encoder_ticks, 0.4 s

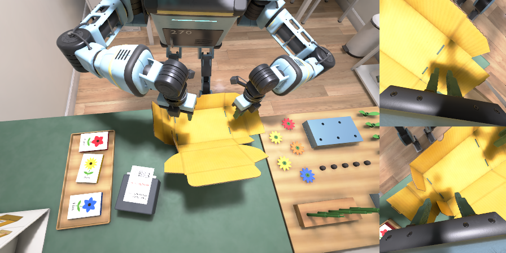R joints 128 21 -84 90 -81 93 -94, 523 -46 133, -4 10 -99, 27 96 8, 58. L joints 100 47 -64 119 -101 98 -80, 471 192 48, 8 -11 -99, -54 83 -13, 19. Torso joints 328. Base. Camera 826 -35 707, -41 3 -91, 0 100 4
3503,2283,1094,3070,1128,3112,974,58,3183,2581,1325,3397,901,3161,1133,19,328,0,0,2048

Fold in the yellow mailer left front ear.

3442,2249,1021,3139,948,3024,822,66,3103,2764,1376,3559,1022,3118,1359,0,330,0,0,2048
